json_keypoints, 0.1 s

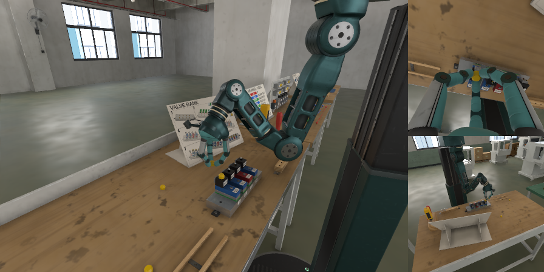R 376 129 148, 3 -1 -100, -49 -87 -1, 15, tips 0 -15 152, 14 8 152, -14 8 152. Base. Camera 194 716 493, 31 -87 -38, -94 -34 1
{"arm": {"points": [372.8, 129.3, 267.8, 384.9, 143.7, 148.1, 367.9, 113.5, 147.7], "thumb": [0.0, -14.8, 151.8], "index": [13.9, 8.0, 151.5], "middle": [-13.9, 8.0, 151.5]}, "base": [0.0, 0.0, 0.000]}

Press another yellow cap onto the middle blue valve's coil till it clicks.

{"arm": {"points": [337.7, 92.1, 260.6, 344.8, 99.3, 140.7, 335.0, 81.8, 140.7], "thumb": [0.0, -7.0, 147.9], "index": [3.6, 2.5, 146.1], "middle": [-3.6, 2.5, 146.0]}}
